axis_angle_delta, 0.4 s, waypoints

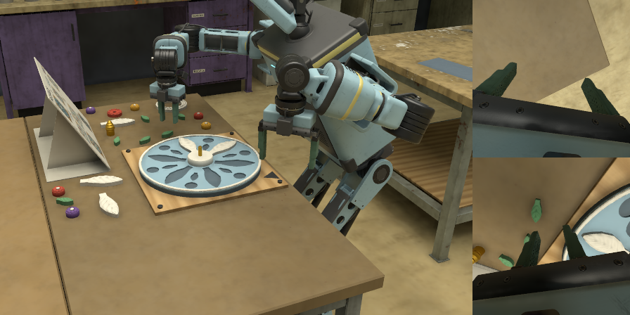R 499 -192 83, -1 0 -100, -69 72 1, 39. L 422 496 243, 0 0 -100, -69 72 0, 110. Base. Camera 1000 1500 835, -36 -81 -46, -92 40 1

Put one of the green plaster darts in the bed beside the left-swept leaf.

right position: 0.5 -3.1 -1.2; rotation: -0.03 -0.01 -1.00 12.3
left position: 0.0 0.0 0.0
